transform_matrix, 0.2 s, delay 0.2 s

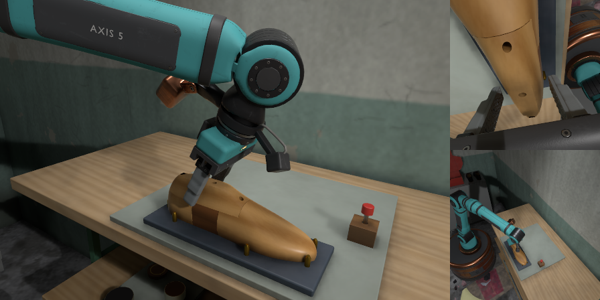R 698 -130 926, -30 32 -90, -71 -71 -1, 63. Base. Camera 616 -585 1156, 23 92 -33, 97 -23 3
matrix: 0.637 -0.709 -0.303 0.698 -0.632 -0.705 0.321 -0.130 -0.441 -0.013 -0.897 0.926; gripper: 0.063
base: 0.000 0.000 0.000

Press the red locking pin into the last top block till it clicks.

matrix: 0.497 -0.835 -0.237 0.715 -0.738 -0.550 0.391 -0.137 -0.457 -0.019 -0.889 0.964
